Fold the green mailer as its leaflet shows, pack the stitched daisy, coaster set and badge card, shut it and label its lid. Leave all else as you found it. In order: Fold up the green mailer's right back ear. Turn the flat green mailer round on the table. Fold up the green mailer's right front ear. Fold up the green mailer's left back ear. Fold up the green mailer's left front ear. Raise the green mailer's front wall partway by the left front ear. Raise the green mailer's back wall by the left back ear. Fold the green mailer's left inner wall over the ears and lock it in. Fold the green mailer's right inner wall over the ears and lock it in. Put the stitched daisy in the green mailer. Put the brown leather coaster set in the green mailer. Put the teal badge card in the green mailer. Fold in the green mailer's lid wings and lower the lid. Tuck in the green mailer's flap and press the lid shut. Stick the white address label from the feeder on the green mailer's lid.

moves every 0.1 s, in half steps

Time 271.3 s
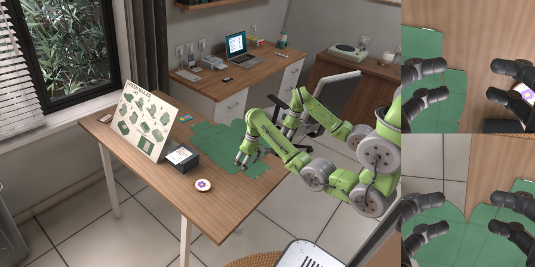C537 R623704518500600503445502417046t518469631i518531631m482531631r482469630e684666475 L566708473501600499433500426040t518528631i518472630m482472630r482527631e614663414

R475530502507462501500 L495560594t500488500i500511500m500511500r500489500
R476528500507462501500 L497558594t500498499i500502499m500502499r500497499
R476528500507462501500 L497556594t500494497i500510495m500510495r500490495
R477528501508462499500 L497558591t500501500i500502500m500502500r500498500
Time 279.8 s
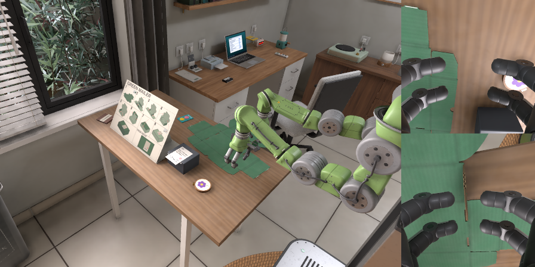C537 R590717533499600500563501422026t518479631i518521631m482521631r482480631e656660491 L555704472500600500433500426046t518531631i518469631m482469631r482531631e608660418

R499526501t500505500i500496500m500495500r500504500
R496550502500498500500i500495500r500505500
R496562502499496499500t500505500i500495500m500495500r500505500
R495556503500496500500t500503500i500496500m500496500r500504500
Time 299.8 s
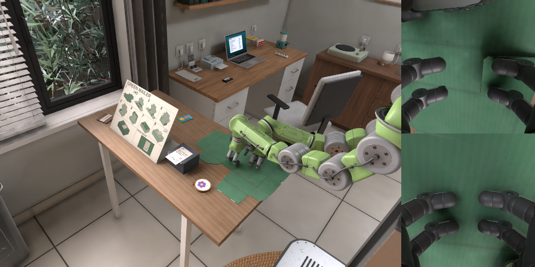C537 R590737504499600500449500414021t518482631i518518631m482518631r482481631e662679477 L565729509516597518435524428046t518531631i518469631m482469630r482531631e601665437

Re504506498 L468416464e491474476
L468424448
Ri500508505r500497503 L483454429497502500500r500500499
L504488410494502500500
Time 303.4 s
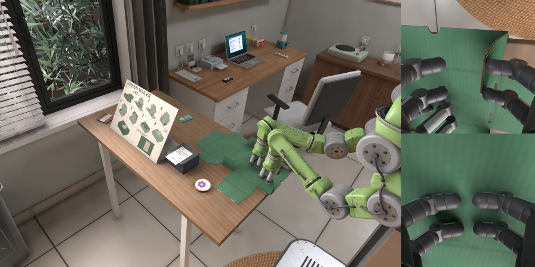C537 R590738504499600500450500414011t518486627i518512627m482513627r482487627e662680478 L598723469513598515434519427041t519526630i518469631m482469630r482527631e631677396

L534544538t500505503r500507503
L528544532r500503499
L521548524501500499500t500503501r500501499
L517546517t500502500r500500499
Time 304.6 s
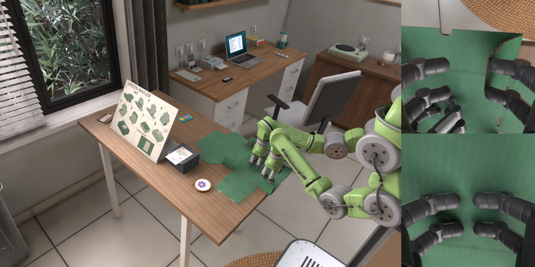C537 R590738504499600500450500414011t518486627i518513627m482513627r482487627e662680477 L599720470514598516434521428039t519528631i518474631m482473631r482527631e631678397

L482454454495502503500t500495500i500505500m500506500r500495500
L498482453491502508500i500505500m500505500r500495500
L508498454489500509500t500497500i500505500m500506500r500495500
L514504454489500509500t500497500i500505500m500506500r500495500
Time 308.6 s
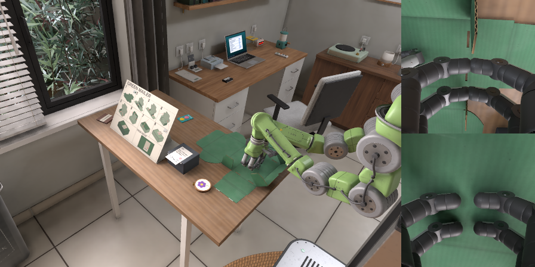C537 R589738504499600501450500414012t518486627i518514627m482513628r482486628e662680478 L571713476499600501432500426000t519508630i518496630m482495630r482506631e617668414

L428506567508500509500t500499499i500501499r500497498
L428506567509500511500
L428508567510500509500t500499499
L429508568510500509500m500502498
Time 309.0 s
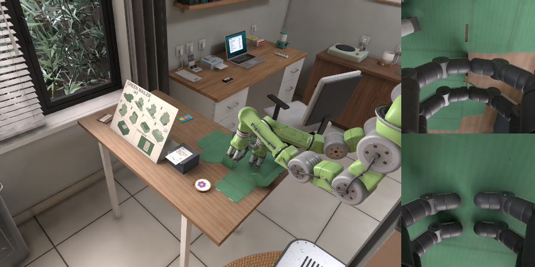C537 R589738504499600500450500414012t518486627i518514627m482513628r482486628e662680477 L555714490494600505432500426000t519508630i518495630m482495630r482507631e607666426

L429508568510500509500
L429508568510500509500
L426508568509500511500r500497498
L432506562509500511500
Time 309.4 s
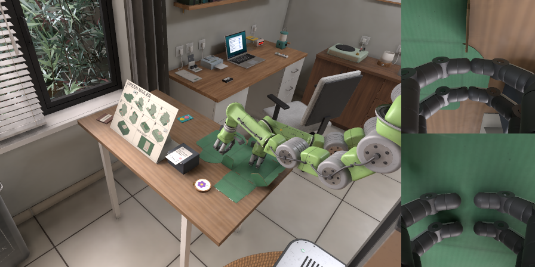C537 R589738504499600500449500414012t518486627i518514627m482513628r482486628e662680477 L540715504488599510432499426000t519508630i518495630m482494630r482507631e597659437

L457504540507500507500m500502499
L484502515
hold
Lr500498498
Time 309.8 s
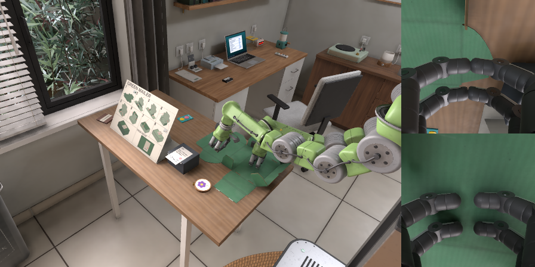C537 R589738504499600500450500414012t518486627i518514627m482513628r482486628e662680478 L536715507486598513432500426000t519508630i518495630m482494630r482507631e593656440

L501504501
hold
L500516503
L499540504500502500500
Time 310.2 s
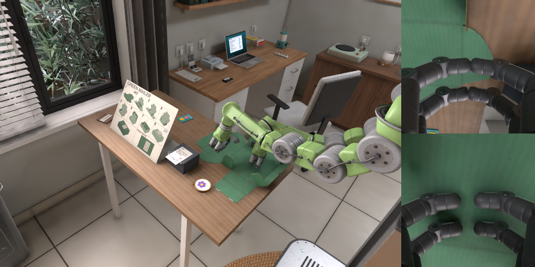C537 R589738504499600500449500414012t518486627i518514627m482513628r482486628e662680478 L536717508486598513432500426000t519508630i518495630m482494630r482507630e594656440

L499558504
L499562504500502500500
L504548498
L513524488
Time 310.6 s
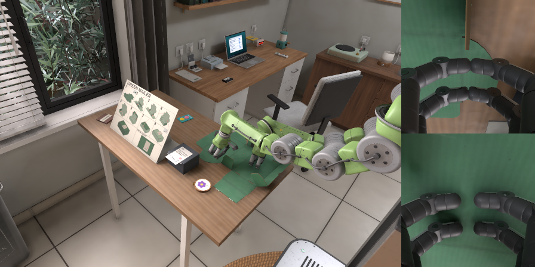C537 R589738504499600500450500414012t518486627i518514627m482514628r482486628e662680477 L537728508487598513431500427000t519508630i518495630m482494630r482507630e593658441

L519502482
L517486483
L518476486
L522474482
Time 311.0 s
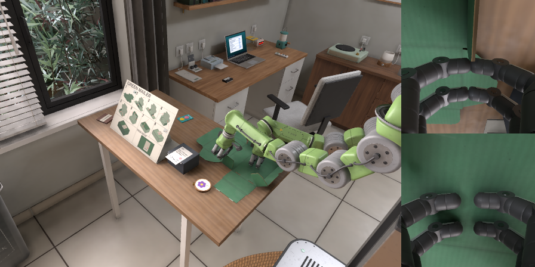C537 R589738504499600500449500414012t518486627i518514627m482514628r482486628e662680478 L541723504486598513431500427000t519508630i518496630m482494630r482507630e597663436

L528474477t500496498i500506496m500507497r500493496
L532476472t500490494i500515490m500516490r500484490
L536482468t500484489i500523481m500524482r500476481
L539490465t500484488i500524481m500525481r500475480
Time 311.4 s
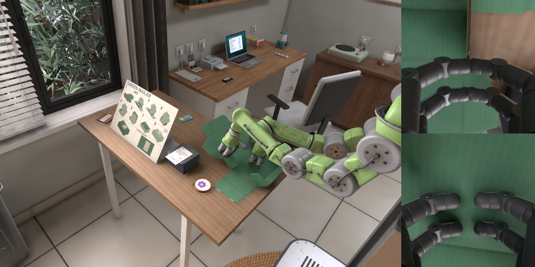C537 R589738504499600500450500414012t518486627i518514627m482514628r482486628e662680478 L547717499486598514431500427000t519506629i518497629m482496629r482506630e603667431

L542500462i500523481m500524481
L542508462
L542516462i500524481m500525480r500475480
L540522463
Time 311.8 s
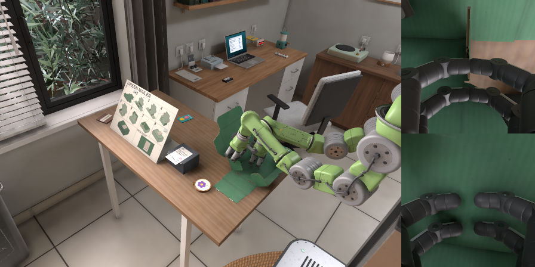C537 R589738504499600500450500414012t518486627i518514627m482514628r482486628e662680478 L556717491486598514431500427000t519506629i518497629m482496629r482506630e609671423

L538528466t500484489r500474480
L533534468
L524536476
L513540488
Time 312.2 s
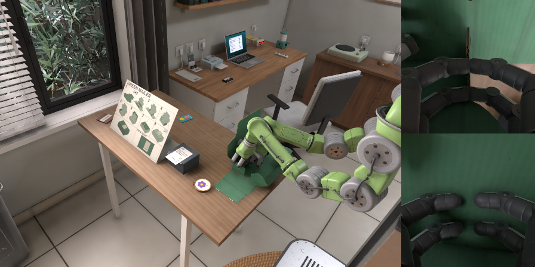C537 R589738504499600501450500414012t518486627i518514627m482514628r482486628e662680478 L562721485486598514432500427000t519506629i518496629m482496630r482506630e615676416

L503538497
Li500524482
R508504497t500502501i500495500m500495500r500505500
R510462498t500508498i500487495m500487494r500514494 Lm500525480
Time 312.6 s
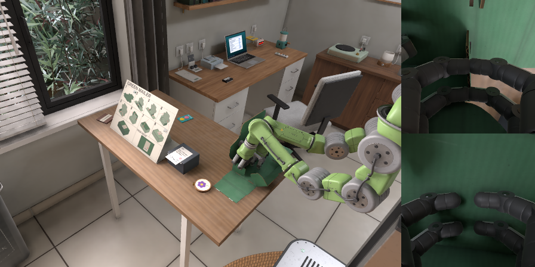C537 R591737504500600500450500414010t518486629i518512628m482512628r482488628e662680477 L563722485486598514432500427000t519506629i518496629m482496629r482506630e616676416

R509420502t500514493i500479488m500479487r500522487
R511402502t500515492i500479487m500479487r500521487
R520414502501502501500t500497504i500504506m500503505r500497505
R514450502t500499505i500500505m500500505r500500505
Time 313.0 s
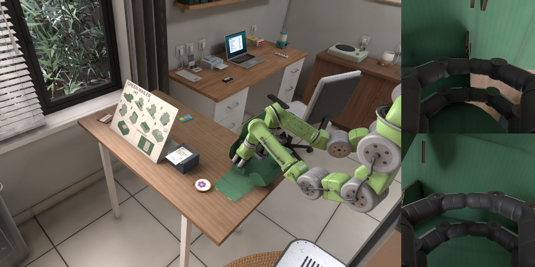C537 R594717504498600501449500414000t518492628i518505628m482507628r482494628e664677477 L562722485486598514431500427000t519506629i518496629m482496629r482506630e616676416

Rt500501504i500499504m500499504r500501504
R499504501t500504501m500497501r500503501
Rt500503498i500496498m500496498r500504498
R497504500500500500500t500504498i500495497m500494497r500505497 L499504501500500500500
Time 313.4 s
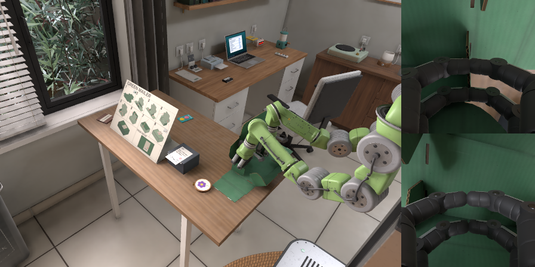C537 R595717504499600501449500414000t518493631i518505631m482506631r482494631e664677477 L562722485486598514431500427000t519506629i518496629m482496629r482506630e616676416

Rt500503498i500496498m500496498r500504498
Rm500496498 Li500524481
hold
Rt500502498
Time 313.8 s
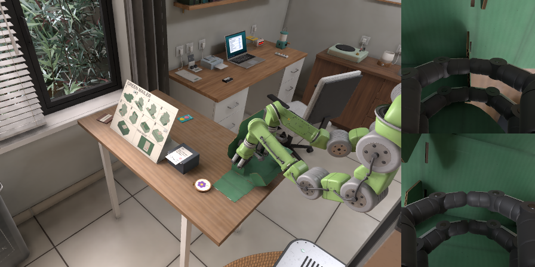C537 R594717504498600501449500414000t518493631i518505631m482506631r482494631e664677477 L562721485486598514431500427000t519506629i518496629m482496630r482506630e616676416

Rm500497498
R508492499501502501500i500497498r500503498 L500516500
R523476499506502505500t500502499 L501526499499500499500
R540474498512506513500 L503528497
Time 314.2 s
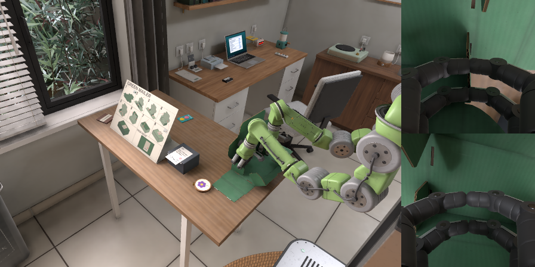C537 R597713504495600504448501415000t518493631i518505630m482506631r482494631e667677476 L562722485486598514432500427000t519506629i518496629m482496629r482506630e616676416

R555486495517510520500t500501499
R565498493519514524500 L500526500m500525481
R566502492520514526500 Lr500474481
R566502492520514526500m500498498 L499526499497502497500
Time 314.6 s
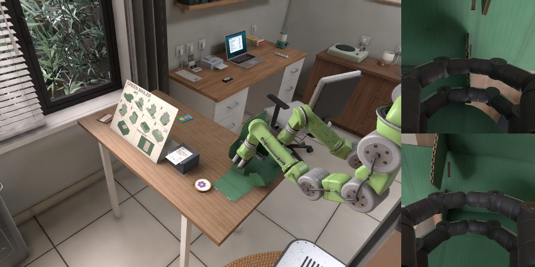C537 R611710503477596519440501420000t518492631i518505630m482506631r482494631e687685469 L563722485485598514432500427000t519506629i518496629m482496629r482506629e616677415

R566504492520514526500
R566504492523514525500r500502498
R566504494523514525500
R546502496515510519500i500498499
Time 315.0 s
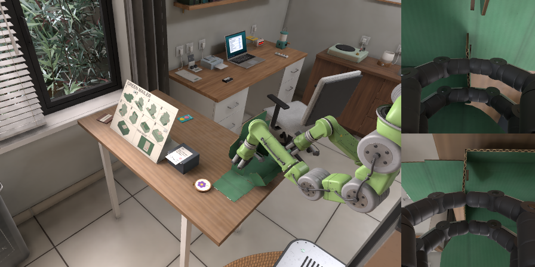C537 R624710502463586535432500427000t518492631i518505630m482506630r482494630e712689460 L563722485485598515431500428000t519506629i518496629m482496629r482506629e616677415

hold
R501506501
hold
hold
hold
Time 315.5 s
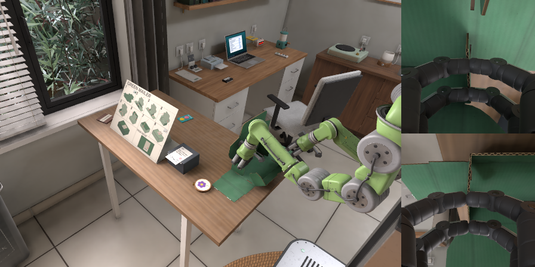C537 R626710502461585537431500428000t518492631i518505630m482506630r482494630e717689458 L563722485485598515431500428000t519506629i518496629m482496629r482506629e616677415

R494516500500502500500
R493528499500504500500
R493534499500504500500
R493532502500504500500
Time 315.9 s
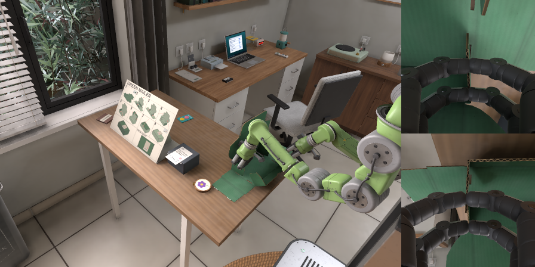C537 R625713501462585538430500429000t518492631i518505630m482506630r482494630e718689458 L563722485485598515431500428000t519506629i518496629m482496629r482506629e616677415

R486524509
R481514518499500499500
R475506526493500493500
R472500529487500488500
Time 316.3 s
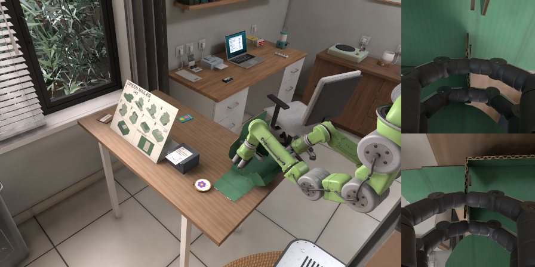C537 R622716504464586536429500430000t518492631i518505630m482506630r482494630e713690459 L563722485485598515431500428000t519506629i518496629m482496629r482506629e616677415

R473500527485500484500
R476502524485500484500t500501499
R479506521484500485500
R479508521482500484500
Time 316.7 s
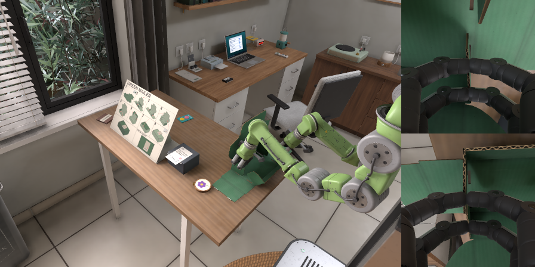C537 R617716509474593526429500430000t518492630i518505630m482506630r482494630e698689464 L562722485485598515431500428000t519506629i518496629m482496629r482506629e616677415

R473512527479500479500
R467518532474500475500i500499499
R465524533473500473500
R469528532474500475500t500503498i500495496m500494496r500506496
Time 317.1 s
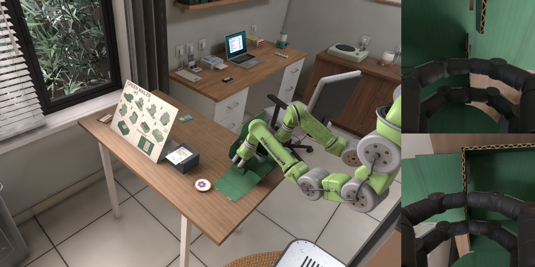C537 R611718514491599509429500430000t518493629i518506630m482506630r482494630e681684474 L562722485485598515431500428000t519506629i518496629m482496629r482506629e616677415

R475526526477500477500t500504498i500493495m500492495r500508495
R480524520483500483500t500501500i500497498m500497498r500503498
R488524511491500492500t500499501i500499500m500499499r500501499
R496524504
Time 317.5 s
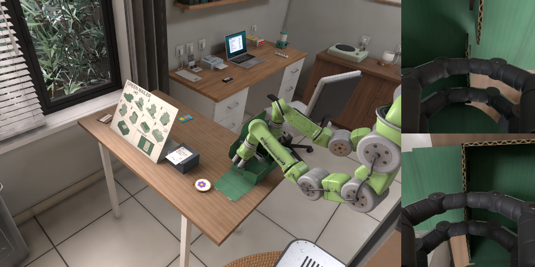C537 R608722518504600497429500430000t518493628i518505629m482506630r482494629e670679482 L562722485485598515431500428000t519506629i518496629m482496629r482506629e616677415

R500520500500500500500i500499500m500499499
Rt500505499i500490494m500489493r500510494
Rt500511495i500481487m500480486r500519487
Rt500515492i500477482m500476482r500523482
R501518499i500476482r500523483
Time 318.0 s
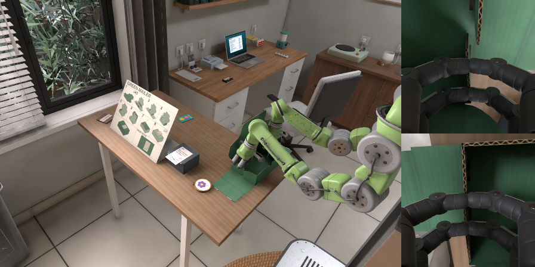C537 R608723518504600496429500430000t519494627i518506628m482505629r482495628e669679482 L562722485485598515431500428000t519506629i518496629m482496629r482506629e616677415

R501522499
R501524499
R501526499
Rt500515492r500524482 L500524500
Ri500475483m500476482
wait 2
R501528499 L500514500t499488490i500520484m500521484r500478484
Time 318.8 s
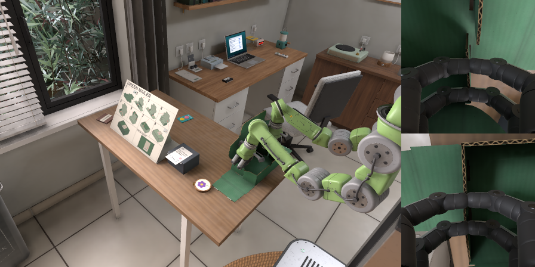C537 R608723518504600496429500430000t519494627i518505628m482505629r482495629e669679482 L562722485485598514431500428000t519506629i518496629m482496629r482506630e616677416

L500502500t500501498i500503495m500503495r500495495
L499490501t500519501i500481501m500481501r500517501
L494478500t500521502i500475501m500475501r500525501
R503526500 L488468484498500493500t500520503i500475503m500477503r500523502
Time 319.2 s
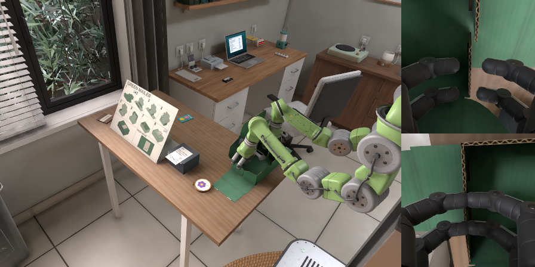C537 R607723518503600496429500430000t519494627i518505628m482505629r482495629e669679482 L563718484487598513431501428030t518524631i518479630m482478630r482522631e616676416

L479466463498502485500m500487501
L465482440497504476500
L457502425497506470500
L457516425498506472500
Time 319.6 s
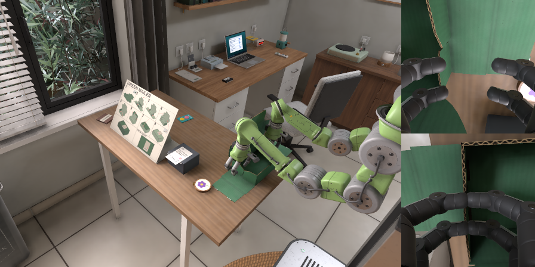C537 R607723518504600496429500430000t519494627i518505629m482505629r482495629e669679482 L556714471504599513430512430046t519532632i518469631m482470631r482531631e610672413

L459524435500504476500t500499499
L461532450500502484500
L464540465502500491500t500500499
L469544472501500496500
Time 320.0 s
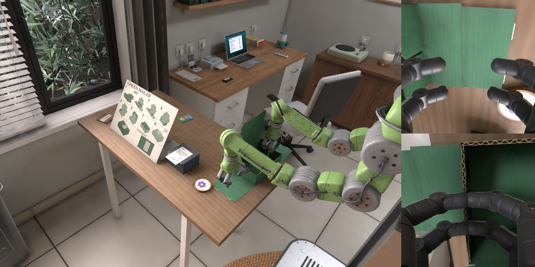C537 R607723518504600496429500430000t519494627i518505628m482505629r482495629e669679482 L549721460515598515431521431046t519531631i518469631m482469631r482531631e604671410

L467544474503500497500
L467544474503500497500
L470542474504500498500
L481526486503500500500
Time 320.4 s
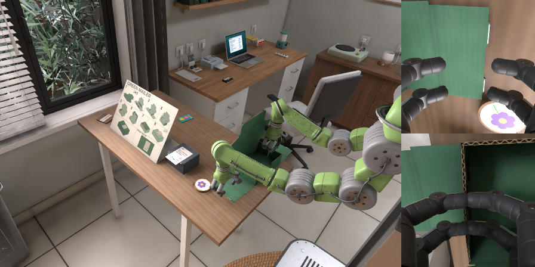C537 R607723518504600496429500430000t519494627i518505628m482505629r482495629e669679482 L543729454517597517431524432046t519531631i518469631m482469631r482531631e600673408

L493514496
hold
hold
hold
hold
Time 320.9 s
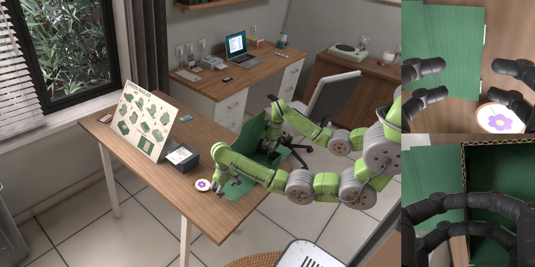C537 R607723518504600496429500430000t519494627i518505628m482505629r482495629e669679482 L543729454517597517431524432046t519531631i518469631m482469631r482531631e600673408

L502518504500498500500
L506530505
L507536504499496499500
L509536505
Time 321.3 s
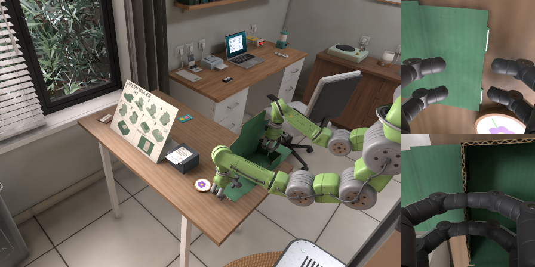C537 R607723518504600496429500430000t519494627i518505628m482505629r482495629e669679482 L544734455517597517432524430046t519531631i518469631m482469631r482531631e601675408

L511524512
L515512516
L512508513
L506506508
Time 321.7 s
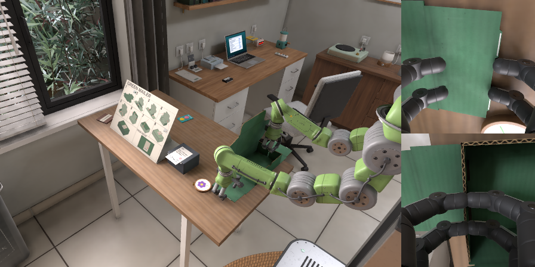C537 R607723518504600496429500430000t519494627i518505628m482505629r482495629e669679482 L547736457516597517432523430048t519533630i518469631m482469631r482532631e603676408

L503500505t500498500
L503492505
L505484507
L506480508t500496500
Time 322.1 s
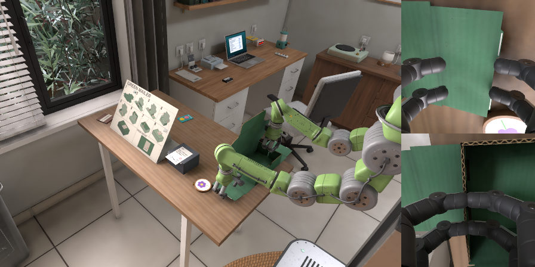C537 R607723518504600496429500430000t519494627i518505628m482505629r482495629e669679482 L547733457516597517432524430049t519534631i518469631m482469631r482533631e603676408

L508478509r500497500
L509476514t499495499r500497499
L512474516t499494498r500496499
L517474520t500493498
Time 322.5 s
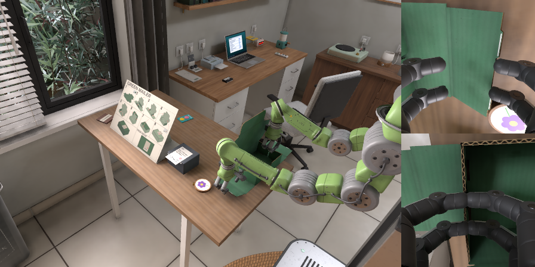C537 R607723518504600496429500430000t519494627i518505628m482505629r482495629e669679482 L548726458516597517432523430048t518533631i518469631m482469631r482532631e603674409

R503526497 L523476525t500493498r500496499
L529478531
L533484535
L529492531t500494500
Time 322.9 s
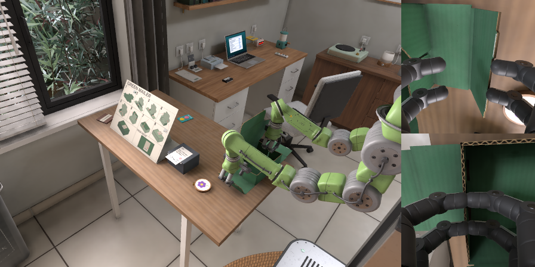C537 R607723518504600496429500430000t519494627i518505628m482505629r482495629e669679482 L553720464516597517432523430044t518529629i518469631m482469631r482528629e605673410

L496506496
L461520463t500498501r500501502
R504526498 L449540452t501502501r500502502
L458558463t500504501r500502501
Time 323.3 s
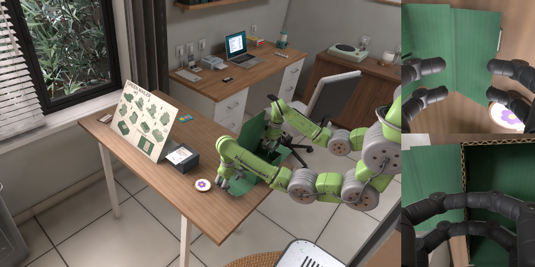C537 R607723518504600496429500430000t519494627i518505628m482505629r482495629e669679482 L547725457517597517432524430042t518527630i518469631m482469631r482530631e603673409

L479570481t500504501
L494566498t500503500
L500544503
L500518503
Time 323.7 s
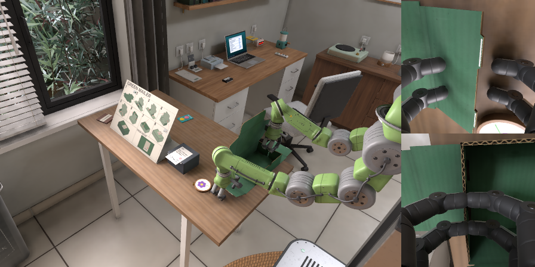C537 R607723518504600496429500430000t519494627i518505628m482505629r482495629e669679482 L545736455517597517432524430046t518531631i518469631m482469631r482530631e602676408

hold
hold
hold
hold
L515504519e510494504
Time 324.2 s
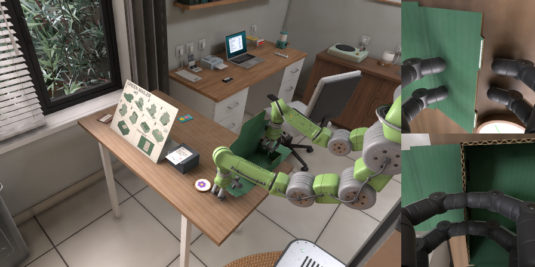C537 R607723518504600496429500430000t519494627i518505628m482505629r482495629e669679482 L545736455517597517432524430046t518531630i518469631m482469631r482530631e602676408

L533502535e519496506
L535496536e519496506
L527486529
L522474527499500501500
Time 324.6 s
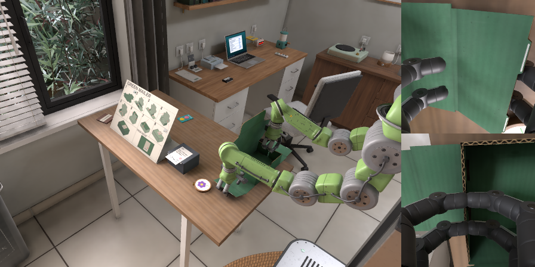C537 R607723518504600496429500430000t519494627i518505628m482505629r482495629e669679482 L552734462517597517432524430046t518531630i518469631m482469631r482531631e605676409

L523468525497500503500
L525458530496500504500
L528452532493500505500
L534454538492500506500t500499500
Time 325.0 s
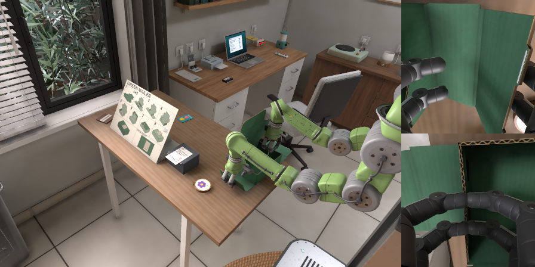C537 R607723518504600496429500430000t519494627i518505628m482505629r482495629e669679482 L557725467513598514432519429047t518532631i518469631m482469631r482532631e608674411

L540458543491500508500r500499499
L546466548489500509500
L549474551489500509500t500498500
L550484552492500506500
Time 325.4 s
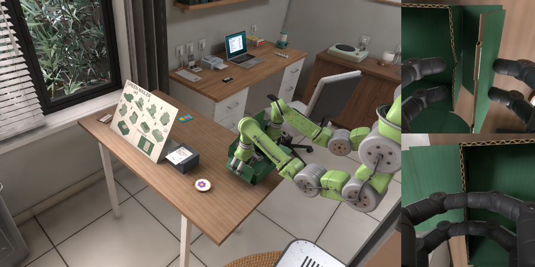C537 R607723518504600497429500430000t519495628i518505628m482505629r482495629e669679482 L565716476506600507431509428047t518532631i518469631m482469631r482531630e612671416

L550496552495500503500
L550508552495500503500t500498500
L547518549495502503500
L541528544493502505500t500499501
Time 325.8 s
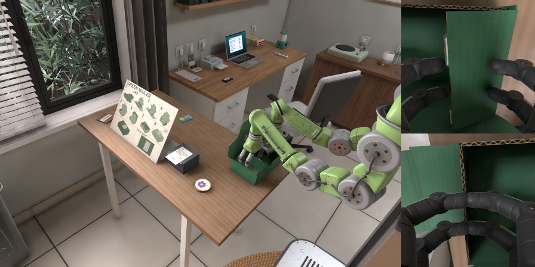C537 R607723518504600497429500430000t519495628i518505628m482505629r482495629e669679482 L575715486503600503431504428045t518530630i518469631m482469631r482531630e614671422

L535538539495500506500r500500501
L526548528
L517550517t500500501
L508536509t500501501
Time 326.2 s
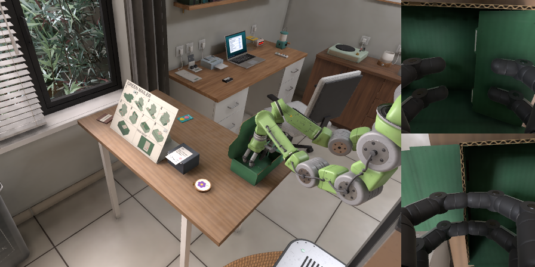C537 R607722518504600496429500430000t519495627i518505628m482505629r482495629e669679482 L581722493499600500431499428046t518531631i518469631m482469631r482531631e616672426

hold
hold
hold
Lt500500499
